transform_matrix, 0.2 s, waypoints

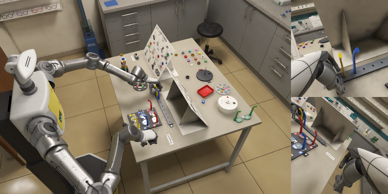R 571 -270 151, 0 0 -100, 99 12 0, 12, tips 16 31 122, 18 71 123, 7 46 80, -11 43 71. L 781 199 26, 2 -37 -93, -100 -5 0, 12, tips 16 -31 122, 18 -71 123, 7 -47 80, -11 -44 71. Base. Camera 411 -930 1298, 16 65 -74, 95 -31 -7
right matrix: -0.120 0.993 0.001 0.571 0.993 0.120 0.000 -0.270 0.000 0.001 -1.000 0.151; gripper: 0.012; thumb: 0.016 0.031 0.122; index: 0.018 0.071 0.123; middle: 0.007 0.046 0.080; ring: -0.011 0.043 0.071
left matrix: 0.045 -0.999 0.018 0.781 -0.926 -0.049 -0.374 0.199 0.375 0.000 -0.927 0.026; gripper: 0.012; thumb: 0.016 -0.031 0.122; index: 0.018 -0.071 0.123; middle: 0.007 -0.047 0.080; ring: -0.011 -0.044 0.071
base: 0.000 0.000 0.000

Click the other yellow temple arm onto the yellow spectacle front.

right matrix: -0.116 0.993 0.003 0.570 0.993 0.116 0.001 -0.269 0.001 0.003 -1.000 0.151; index: 0.018 0.070 0.122; middle: 0.007 0.047 0.080
left matrix: 0.050 -0.999 0.021 0.781 -0.926 -0.054 -0.375 0.184 0.375 0.000 -0.927 0.026; ring: -0.011 -0.044 0.070
base: 0.000 -0.001 0.001
